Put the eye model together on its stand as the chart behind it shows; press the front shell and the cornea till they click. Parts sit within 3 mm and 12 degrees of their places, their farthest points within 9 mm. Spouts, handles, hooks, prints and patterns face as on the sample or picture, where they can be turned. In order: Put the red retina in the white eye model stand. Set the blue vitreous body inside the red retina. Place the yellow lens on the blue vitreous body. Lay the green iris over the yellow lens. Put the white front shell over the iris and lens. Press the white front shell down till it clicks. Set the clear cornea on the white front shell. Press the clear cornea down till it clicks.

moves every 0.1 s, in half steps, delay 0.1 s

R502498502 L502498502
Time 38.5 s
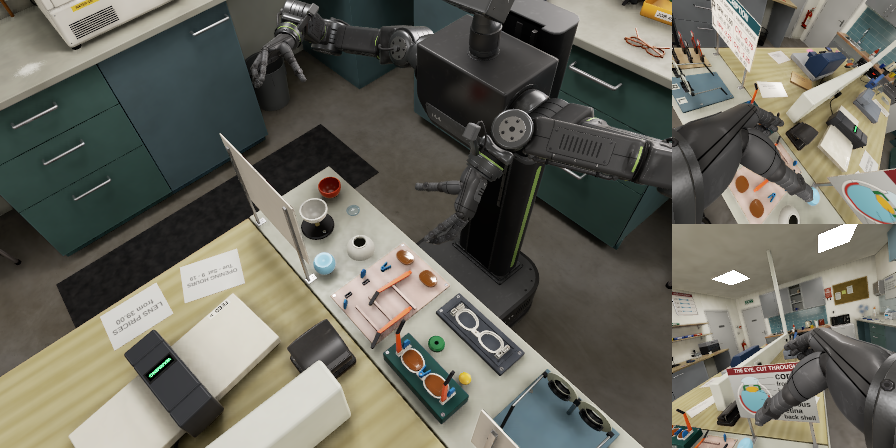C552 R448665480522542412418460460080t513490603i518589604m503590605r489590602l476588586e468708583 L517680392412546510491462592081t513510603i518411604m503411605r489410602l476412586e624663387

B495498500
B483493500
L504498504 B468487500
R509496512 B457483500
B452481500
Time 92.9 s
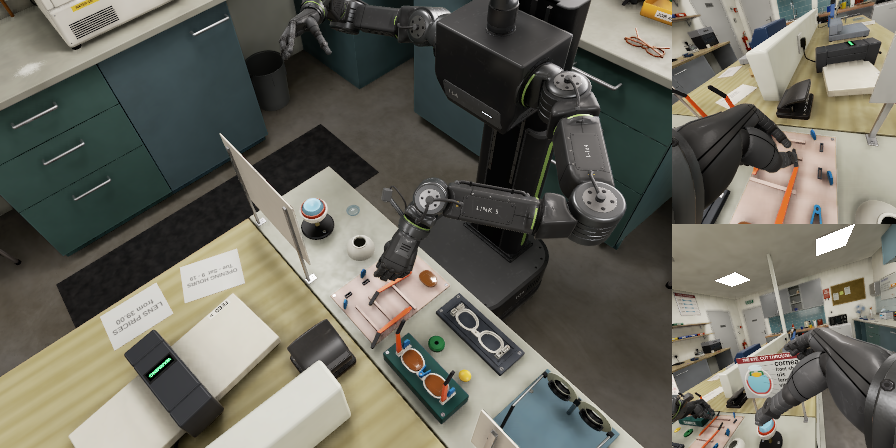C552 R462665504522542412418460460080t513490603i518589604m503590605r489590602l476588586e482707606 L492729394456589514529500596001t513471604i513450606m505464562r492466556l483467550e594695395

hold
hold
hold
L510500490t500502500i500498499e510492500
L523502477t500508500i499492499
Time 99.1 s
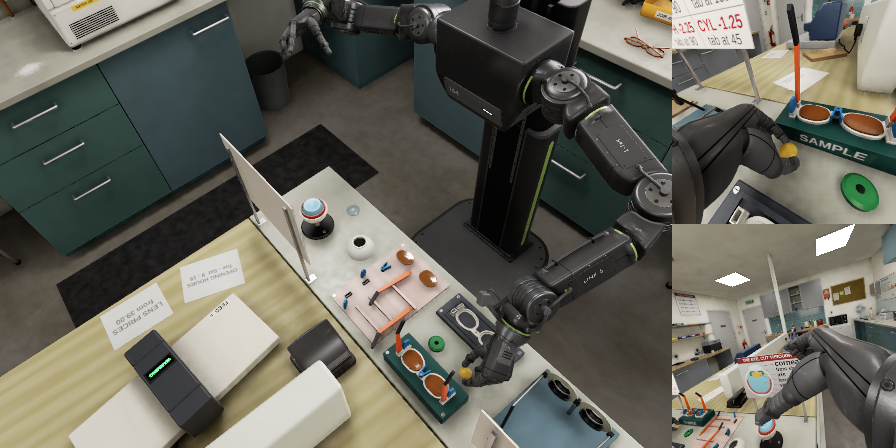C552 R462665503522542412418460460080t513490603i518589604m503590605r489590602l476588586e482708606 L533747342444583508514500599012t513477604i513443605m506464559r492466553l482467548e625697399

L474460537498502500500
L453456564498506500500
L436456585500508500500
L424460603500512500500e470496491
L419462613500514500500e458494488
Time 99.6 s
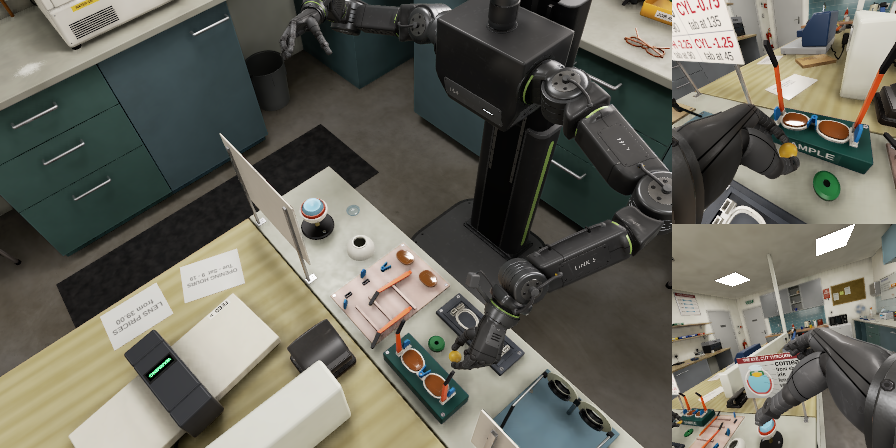C552 R463665503522542412418460460080t513490603i518589604m503590605r489590602l476588586e482708606 L525740352445583509516500599012t513477604i513443605m506464559r492466553l482467548e623696398

L417466615500516500500
L417468617500518500500
L415470617500518500500
L415470617500516500500
L415474617502516500500
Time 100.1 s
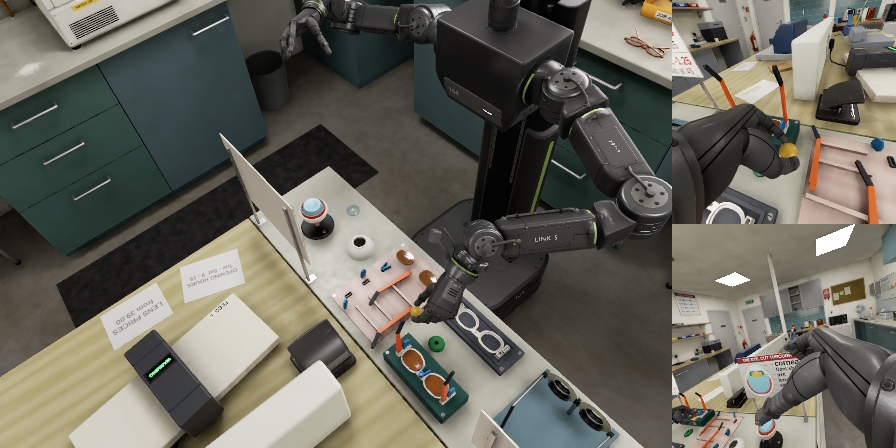C552 R462665504522542412418460460080t513490603i518589604m503590605r489590602l476588586e482708606 L508733375446583515527501596012t513477604i513443605m506464559r492466553l482467548e612696396

L415476617502516500500e414500494
L415476617502518500500e410498498
L415478617500518500500e406496502
L415478617500518500500e396498510
L415480619500516502500e393500516
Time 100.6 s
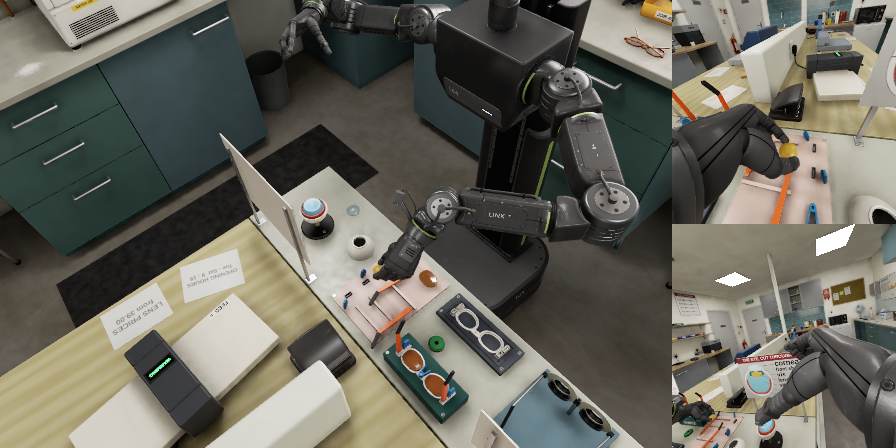C552 R462665504522542412418460460080t513490603i518589604m503590605r489590602l476588586e482708606 L490729399449583521538500592012t513477604i513443605m506464559r492466553l482467548e594696395

L415480617500516502500e393498522
L415482617500516502500t501497500e393494528
L415484617500518500500
L415486617500516500500
L417488617500514500500
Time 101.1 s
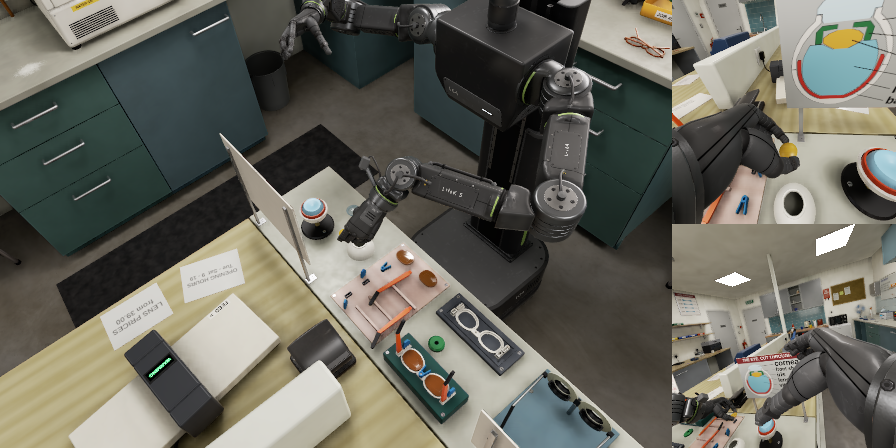C552 R462665504522542412418460460080t513490603i518589604m503590605r489590602l476588586e482708606 L472725422451583527549500587011t513477605i513443605m506464559r492466553l482467548e572695401

L421492611500512502500i500504499e398498556
L434498595t499499499l500499499
L449502574t499499500i500501500m500500504r500500503l500500502
L470504547500502502500t499497501i500502501
L485504523r500500502
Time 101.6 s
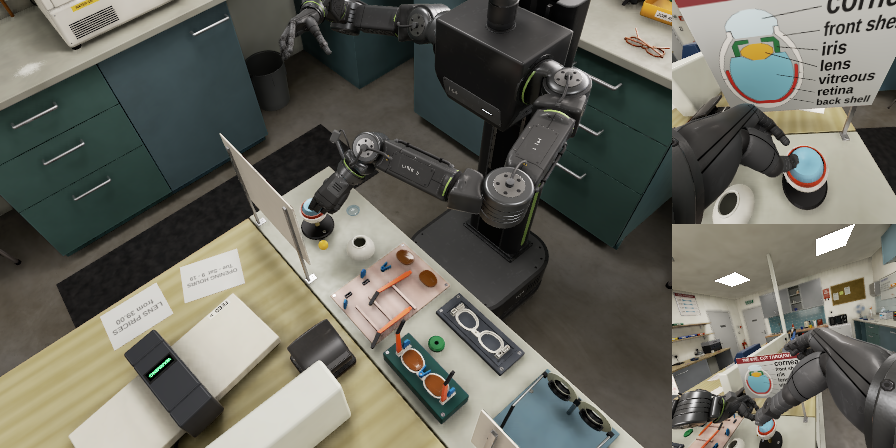C552 R462665504522542412418460460080t513490603i518589604m503590605r489590602l476588586e482708606 L457725442453583530554500584007t513474604i513446605m506464561r492466554l482467549e555695411

Lt500499500i500502500
L502502502t500496499i500504499m500500499r500500499
Lt500499500i500502500m499500500r499500500
Lr500500501
Lm500500501r500500501
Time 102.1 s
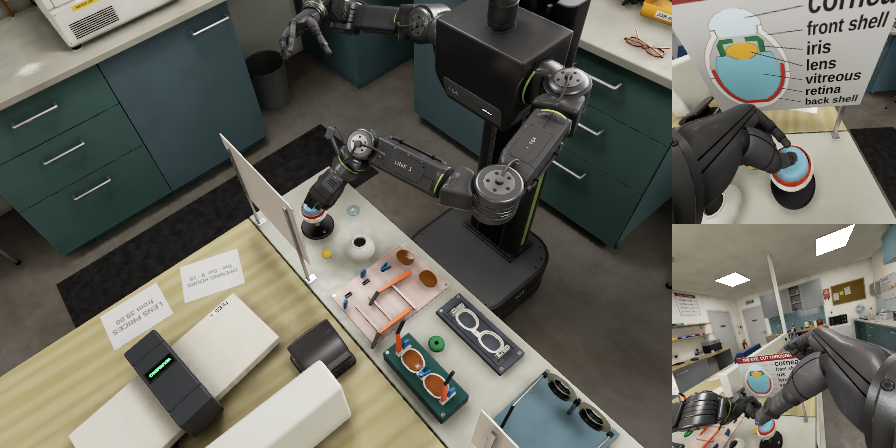C552 R462665504522542412418460460080t513490603i518589604m503590605r489590602l476588586e482708606 L455725444453583530555501584002t513471605i513450605m505464562r491466555l482467550e554696411

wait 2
Lt500505501i500493501
Lt500517502i499480502
Lt500525501i499475501
Lt501528499i500476499
Lt500523497i500481497
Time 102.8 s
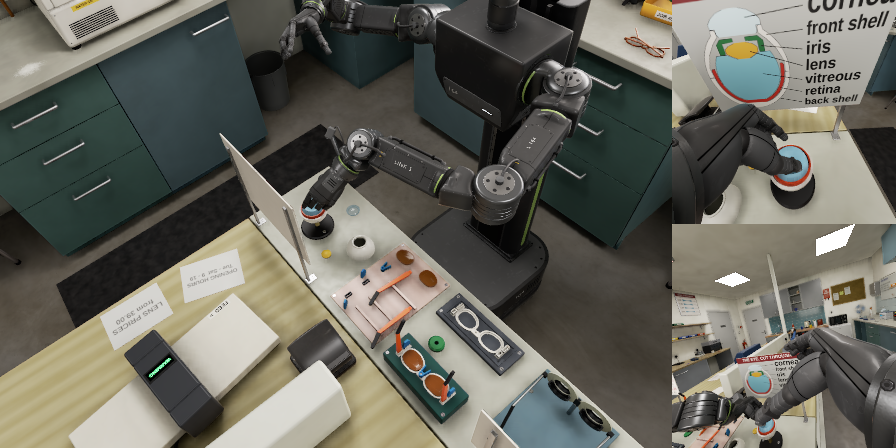C552 R462665504522542412418460460080t513490603i518589604m503590605r489590602l476588586e482708606 L455725444453583530555501584033t513491607i512428607m505464563r492466556l482467550e554696411

Lt500515497i501487497
hold
Li500497499
L504498498t500496501i500504501
L509502486496502496500t500492500i500510499
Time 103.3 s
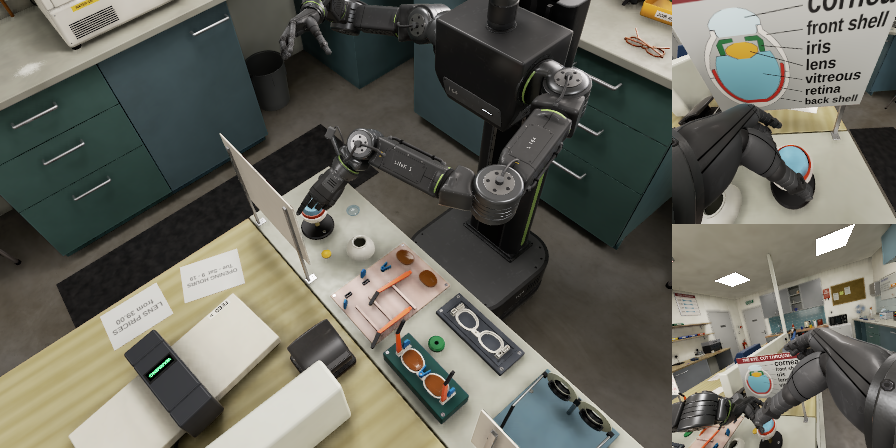C552 R462665504522542412418460460080t513490603i518589604m503590605r489590602l476588586e482708606 L455725444453583530555501584060t513510603i513412604m505464563r492466556l482467550e554696411

L511506474490506490500t500489495i500511494
L515508465483512481500t500488488i500512487
L518510461477516473500t500489487i500510488
L518512459475518469500t500489491i500509493
Re500498500 L518514459473518469500t500496499i500502500m500500499r500500499e494460504
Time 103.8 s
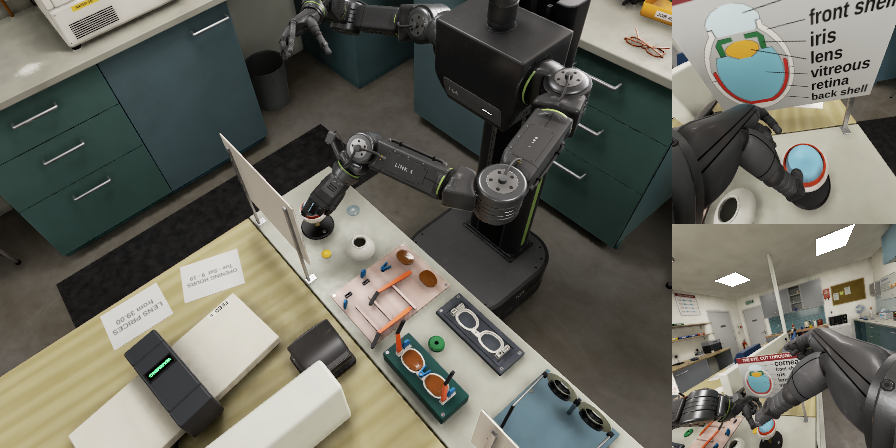C552 R462665504522542412418460460080t513490603i518589604m503590605r489590602l476588586e482708606 L458727438464590525560502580032t513492593i513432592m505464563r492466556l482467550e555693410

L518516457473518469500t500490498i501509498m500500498r500500498l500500498e496452504
L518518457471518469500t500497499i500502499m500500499r500500499l501500500e492452508
L518520459471518467500t500492497i501508497m500500499r500500499l500500499e490458512
L516522461473516469500t500502500i499498501m500500501r500500501l500500501e485462515
L515528465477514473500
